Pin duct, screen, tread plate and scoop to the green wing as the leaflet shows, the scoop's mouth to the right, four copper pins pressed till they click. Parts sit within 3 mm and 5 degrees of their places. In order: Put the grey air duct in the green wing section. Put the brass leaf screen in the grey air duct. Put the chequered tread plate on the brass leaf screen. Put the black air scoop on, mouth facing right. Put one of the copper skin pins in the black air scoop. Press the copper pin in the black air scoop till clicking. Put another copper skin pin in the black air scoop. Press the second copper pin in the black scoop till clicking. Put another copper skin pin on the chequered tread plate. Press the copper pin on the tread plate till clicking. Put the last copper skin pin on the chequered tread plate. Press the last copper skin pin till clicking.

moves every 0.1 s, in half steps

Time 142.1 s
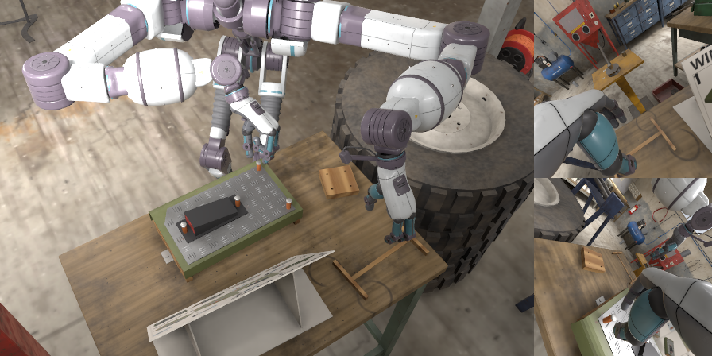C553 R490786482489594467584491447015t521533653i523583655m509554593e359734500 L565769417491599514447483583068t522487653i533398655m509398654e624728524

R489502509
R484502512
R482502516
R484500512
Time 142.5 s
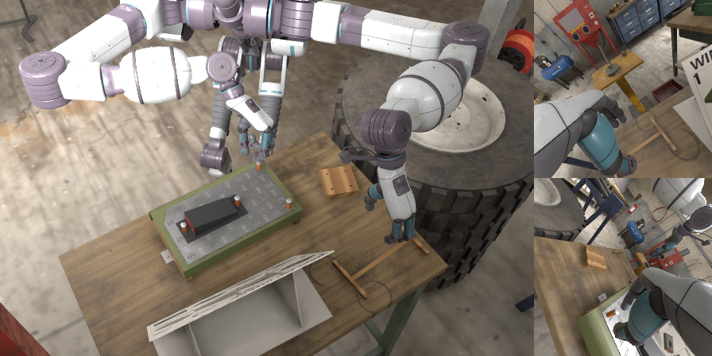C553 R487786485489594467584491446015t521533653i523583655m509554593e356735502 L565769417491599514447483583068t522487653i533398655m509398654e624728524

R489502507
R495508505
R498514504
R498516502
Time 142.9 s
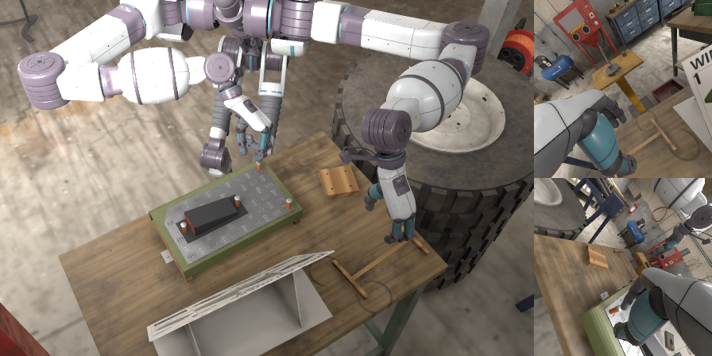C553 R485788485489594467584491446015t521533653i523583655m509554593e354736503 L565769417491599514447483583068t522487653i533398655m509398654e624728524

R498516500
R498518502
R498526500502500502500e504506499
R498530500
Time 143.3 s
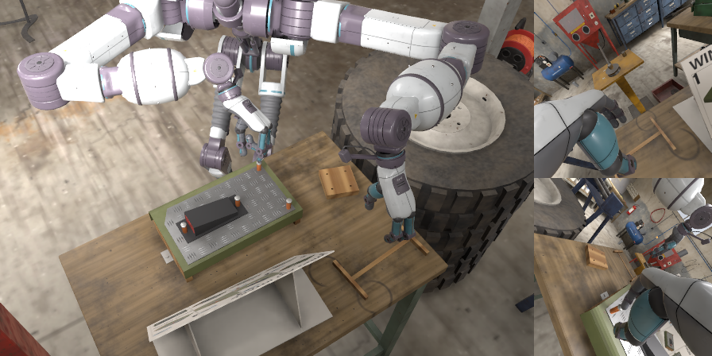C553 R485789486490593465584489446016t521533653i523584654m509554593e354737503 L565769417491599514447483583068t522487653i533398655m509398654e624728524

R498534500
R498534498
Ri500499501
hold
hold
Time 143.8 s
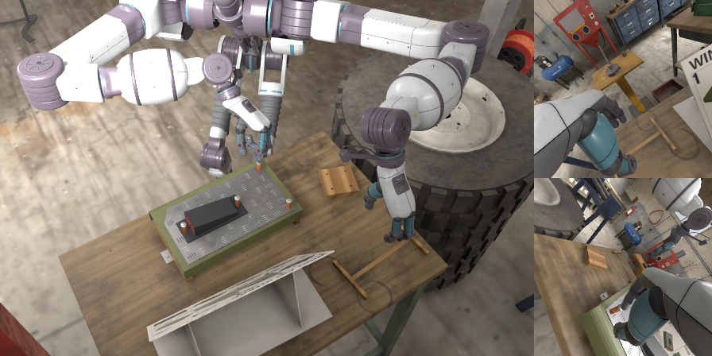C553 R485789486491593464584488446016t521533653i523583655m509554593e353738503 L565769418491599514447483583068t522487653i533398655m509398654e624728524

R501516496
R502500496
R505490495
R502486496
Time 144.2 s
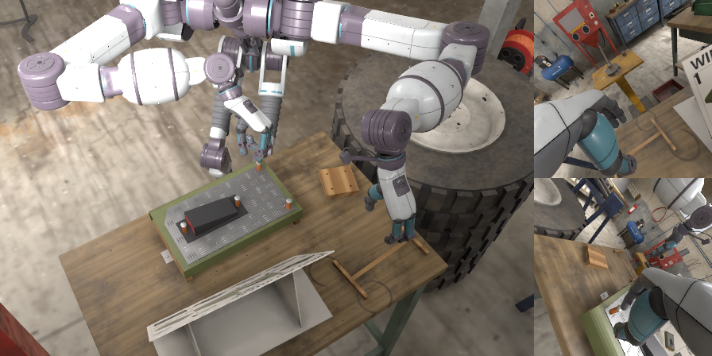C553 R486787485489594467584491446015t521533653i523583655m509554593e354736503 L565769417491599514447483583068t522487653i533398655m509398654e624728524

R500492500
R498504502
R498514502
R498518500
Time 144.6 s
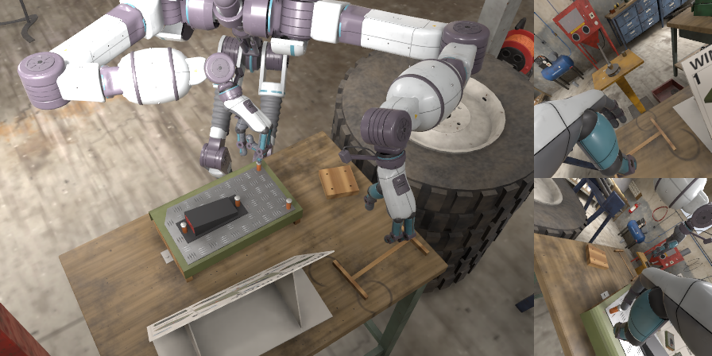C553 R485788485488594467584492446015t521533653i523583655m509554593e355736503 L565769417491599514447483583068t522487653i533398655m509398654e624728524

R498522500e502508500
R498530502
R498536500
R498538500
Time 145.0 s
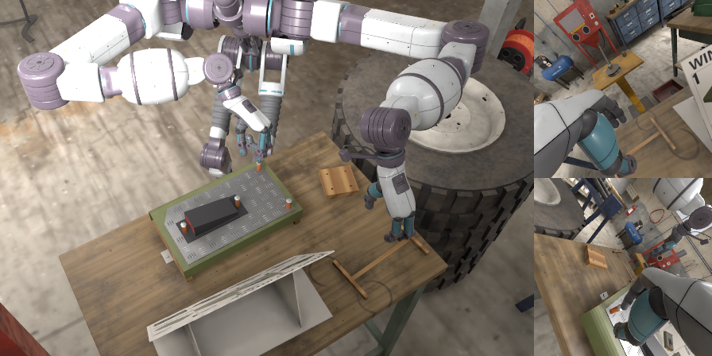C553 R485789486490593465584488446016t521533653i523583655m509554593e354738503 L565768418491599514447483583068t522487653i533398655m509398654e624728524

R498538498i500500499
hold
R500538498
Ri500499501
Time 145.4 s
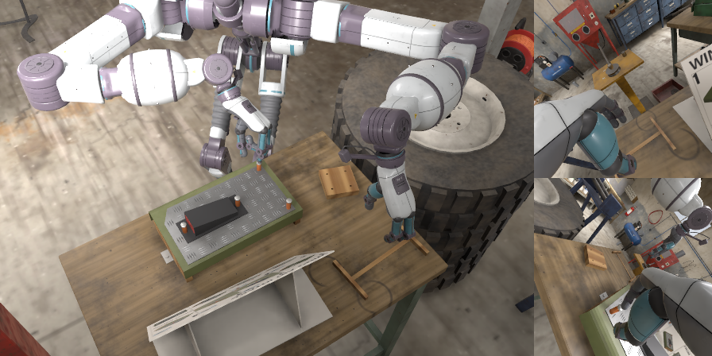C553 R485789485491593464583487446016t521533653i523584653m509554593e353739503 L565769418491599514447483583068t522487653i533398655m509398654e624728524

R498534500t500495500i499504502
R500524500t500492500i499509502
R502514498t500489500i498514501
R503504494t500489500i498518501
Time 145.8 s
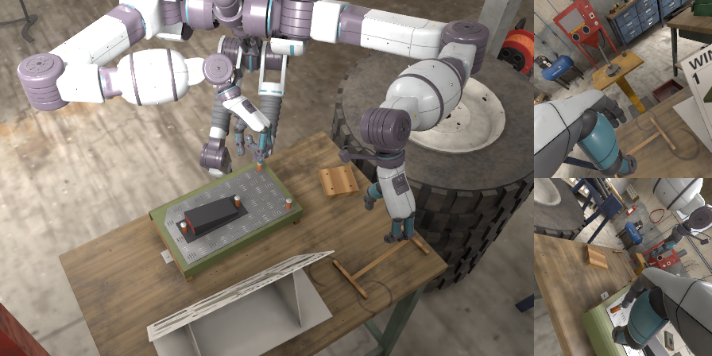C553 R485789486490593466584489446029t521524653i522591655m509554593e354738503 L565769417491599514447483583068t522487653i533398655m509398654e624728524

R505492495t500489500i499521500
R502480496t500490500i500512499
R498474498i500502500
R485468492i500496500e488470513
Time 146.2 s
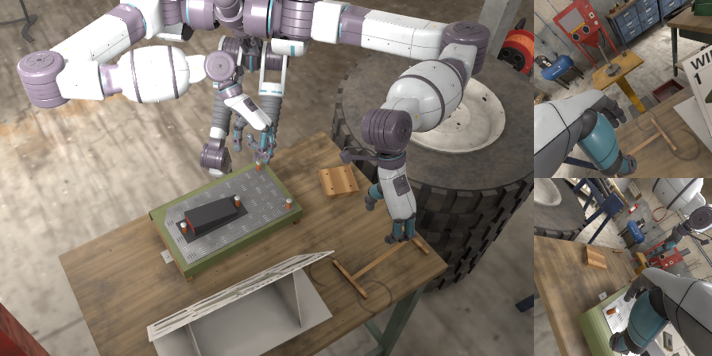C553 R485785485488594467584492446047t521513653i521606655m509554593e355735503 L565769417491599514447483583068t522487653i533398655m509398654e624728524

R472460484500502500500t500499500
R455456472502504502500
R441458460502504502500
R428462452502504502500
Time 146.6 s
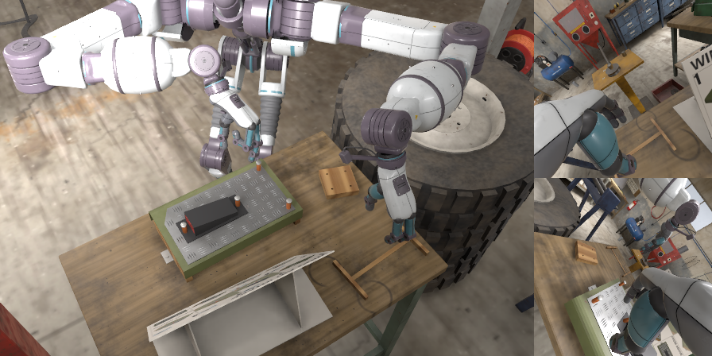C553 R475776478486594468583493444046t521512653i521603655m509554593e346729509 L565769417491599514447483583068t522487653i533398655m509398654e624728524

R420466447502506500500e436488556
R416472445502506502500e438488557
R416476445500506502500
R416480445500506502500
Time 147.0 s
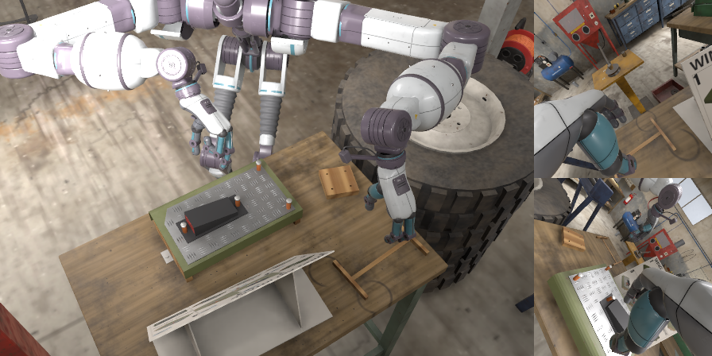C553 R456770467484594469580494441046t521512653i521603655m509554593e333727521 L565769417491599514447483583068t522487653i533398655m509398654e624727524

R414486445502506502500
R413488442502508502500
R415490443502508502500e466500542
R414492445501506504500
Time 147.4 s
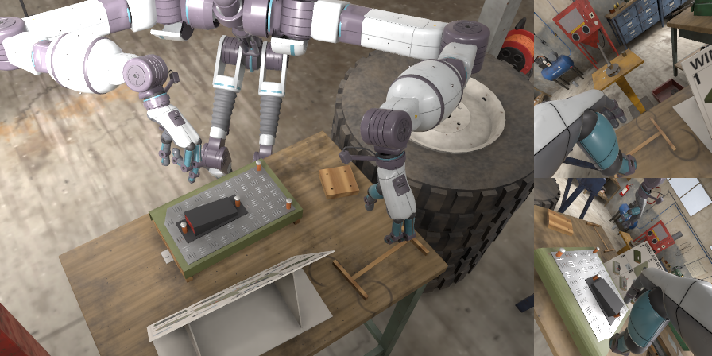C553 R437767455481594472578497437046t521512653i521603655m509554593e324729531 L565769417491599514447483583068t522487653i533398655m509398654e624727524

R414494445501506504500
R414498445502506502500
R415500443500506502500
R418504447500506502500e483506524 Le500502500
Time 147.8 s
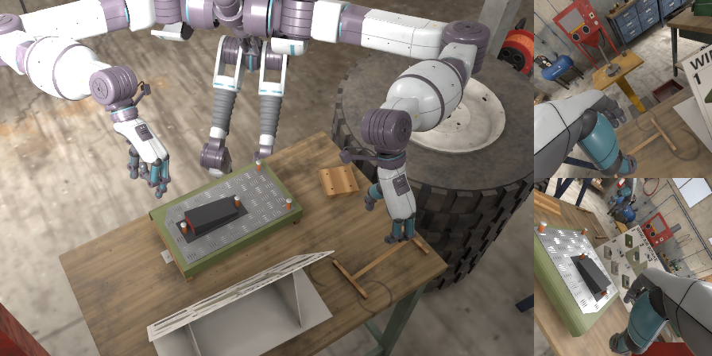C553 R419767443478594474575499434046t521512653i521603655m509554593e319731538 L565769417491599514447483583068t522487653i533398655m509398654e624727524

R426508452500504502500e487504521
R441510460500502502500
R453512470500502502500
R468512480
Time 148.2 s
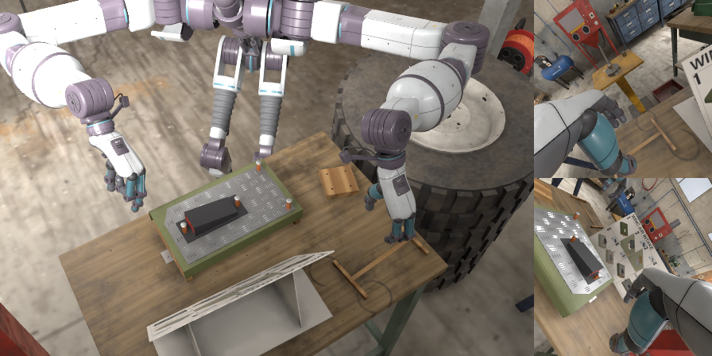C553 R406769435477594475574500433046t521512653i521603655m509554593e316733542 L565769417491599514447483583068t522487653i533398655m509398654e624728524

R479508487
R493504495
hold
hold
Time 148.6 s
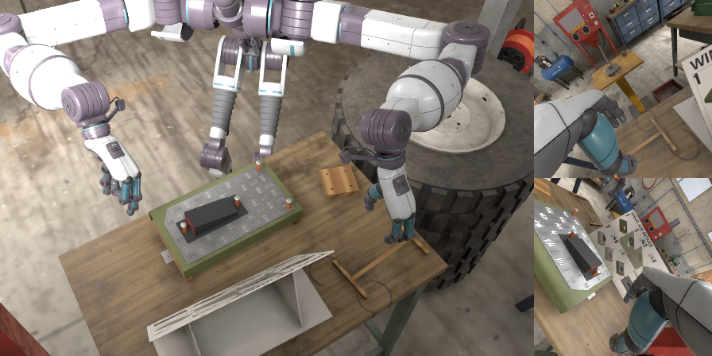C553 R405770434477594474574500432046t521512653i521603655m509554593e316734542 L565769417491599514447483583068t522487653i533398655m509398654e624728524

R500500500
hold
hold
hold
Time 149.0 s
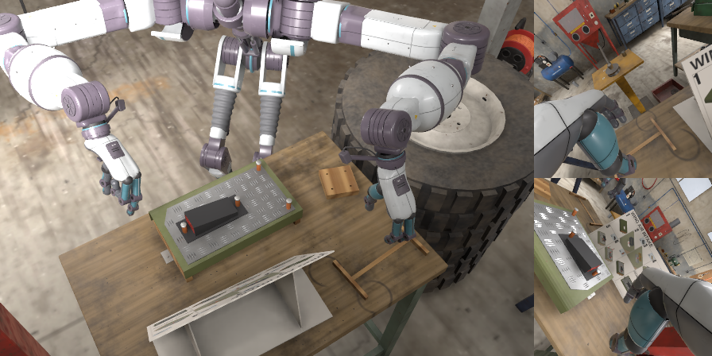C553 R404770434477594474574500432046t521512653i521603655m509554593e316734542 L565769417491599514447483583068t522487653i533398655m509398654e624728524

hold
hold
hold
hold
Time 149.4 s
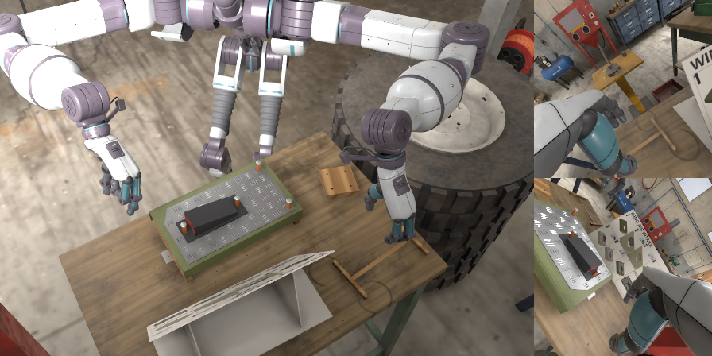C553 R404770434477594474574500432046t521512653i521603655m509554593e316734542 L565769417491599514447483583068t522487653i533398655m509398654e624728524

done
